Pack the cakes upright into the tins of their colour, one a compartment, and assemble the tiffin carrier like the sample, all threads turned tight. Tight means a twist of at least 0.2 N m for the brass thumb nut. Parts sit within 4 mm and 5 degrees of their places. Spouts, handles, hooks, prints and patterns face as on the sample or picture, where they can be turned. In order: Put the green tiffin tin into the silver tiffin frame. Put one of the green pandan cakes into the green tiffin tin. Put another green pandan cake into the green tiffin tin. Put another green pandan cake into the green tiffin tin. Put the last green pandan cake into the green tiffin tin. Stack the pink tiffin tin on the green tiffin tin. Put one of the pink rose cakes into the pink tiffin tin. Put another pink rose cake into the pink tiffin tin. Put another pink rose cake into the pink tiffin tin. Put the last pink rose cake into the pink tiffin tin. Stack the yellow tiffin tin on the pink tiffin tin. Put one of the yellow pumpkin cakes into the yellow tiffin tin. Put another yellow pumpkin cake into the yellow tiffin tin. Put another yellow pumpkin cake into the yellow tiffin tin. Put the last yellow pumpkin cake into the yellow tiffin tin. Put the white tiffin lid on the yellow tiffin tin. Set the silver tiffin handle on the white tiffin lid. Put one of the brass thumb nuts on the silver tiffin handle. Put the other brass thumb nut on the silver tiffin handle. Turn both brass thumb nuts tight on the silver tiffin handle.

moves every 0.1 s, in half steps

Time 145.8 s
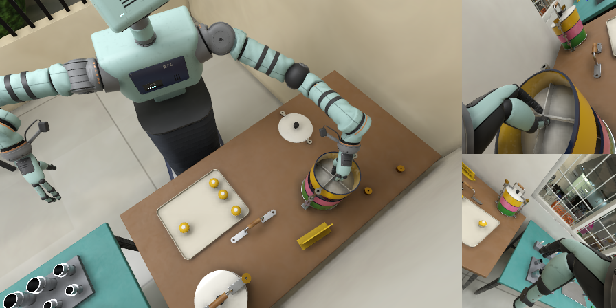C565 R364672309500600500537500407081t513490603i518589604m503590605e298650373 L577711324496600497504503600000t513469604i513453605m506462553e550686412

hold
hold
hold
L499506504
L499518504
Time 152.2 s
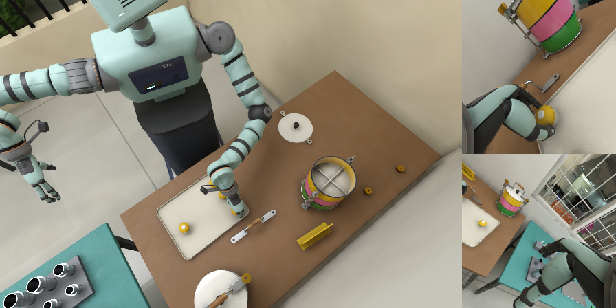C565 R364672308500600500537500407081t513490603i518589604m503590605e298650373 L493746305500600500440500580021t513485604i513438605m505464560e517709388

L513468506498496499500m500500497
L535450515500490500500e519490503
L557438523500482500500e527488508
L567434527500478500500m500500498e528490511
L573432529500478500500e525490511
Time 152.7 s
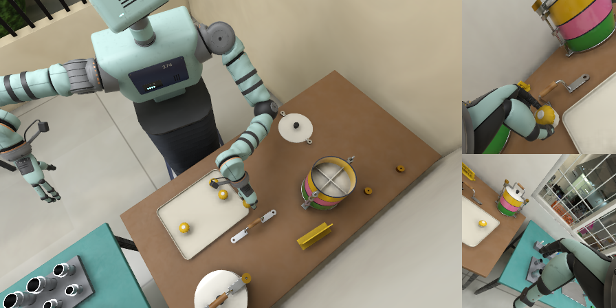C565 R364672309500600500537500407081t513490603i518589604m503590605e298650373 L506731309500600500430500571020t513484604i512439605m505463557e523707390

L574430528500478500500e523488510
L574430528500476500500e520486507
L573432529501476498500e517486505
L574432530501476498500e516484500
L576430529500476500500
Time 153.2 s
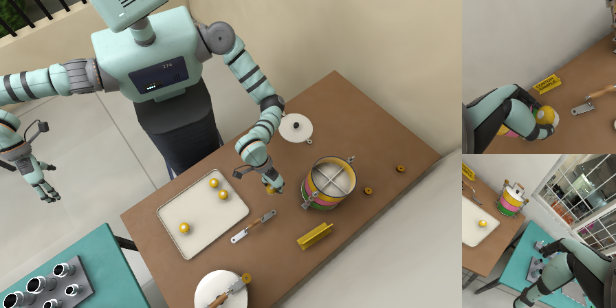C565 R364672309500600500537500407081t513490603i518589604m503590605e298650373 L526713317500600499416500554019t513483604i512439605m505464556e528703393

L574430528500476500500
L573432529501478498500e525466495
L574432530501478498500e552440508
L580438530500476500500e568420522
L584452534500474500500e567416532
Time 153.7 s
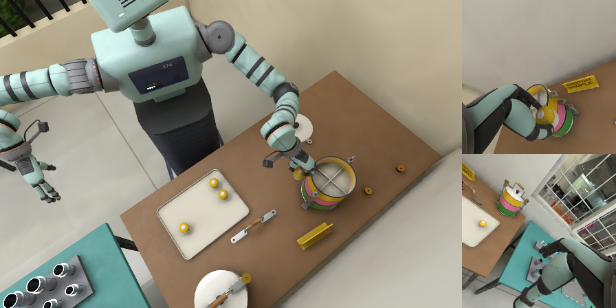C565 R364672308500600500537500407081t513490603i518589604m503590605e298650373 L548696324500600500406500534019t513483604i512440605m505464556e539690395

L590476536501474498500e557430542
L593498536500474500500e544446547
L589518535500476500500e530472542
L583536533500478500500e515500534
L567556527500482500500
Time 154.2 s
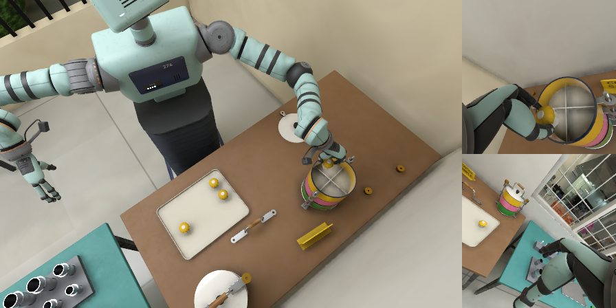C565 R364671309500600500537500407081t513490603i518589604m503590605e298650373 L572700333499600500401499511019t513483604i512440605m505464556e550679407

L549566519498488499500
L526556512498494499500
L508538507
L500518503
hold
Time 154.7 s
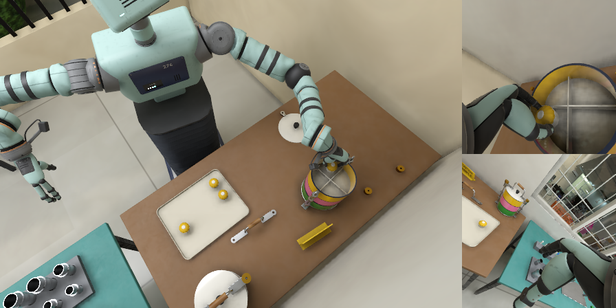C565 R364672309500600500537500407081t513490603i518589604m503590605e298650373 L577712335500600500400500507019t513483604i512440605m505464556e550684410

hold
hold
hold
L496498502
hold
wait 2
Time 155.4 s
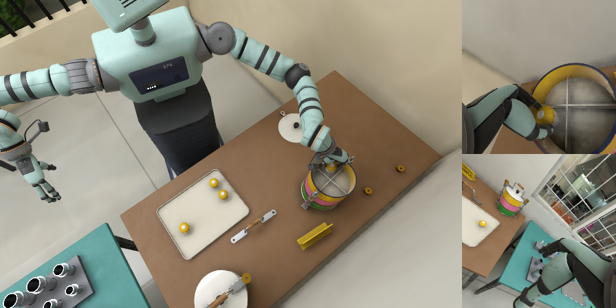C565 R364672309500600500537500407081t513490603i518589604m503590605e298650373 L577712335500600500400500507019t513483604i512440605m505464556e550684410

L499506502
L499514502
L499516502
L499514502t499496500i501504500
Lt500499500i501501500
